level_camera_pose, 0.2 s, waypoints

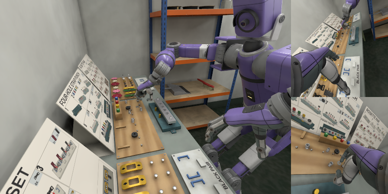R -22 422 786, 0 100 -1, -97 1 24, 17, tips 16 22 106, 18 65 106, 6 44 73, -10 40 65. L 227 292 295, 0 100 1, 75 1 -66, 96, tips 15 12 123, 21 -106 124, 4 -106 125, -13 -107 122. Base. Camera 478, -1 45 89, 100 3 0
R495606447500600499403501524017t500500500i500500500m500500500r500500500 L557573324500600501575501434096t500500500i500500500m500500500r500500500 B500500500

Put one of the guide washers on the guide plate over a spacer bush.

R490607450499600500405500533017t500502500i499505502r500500502
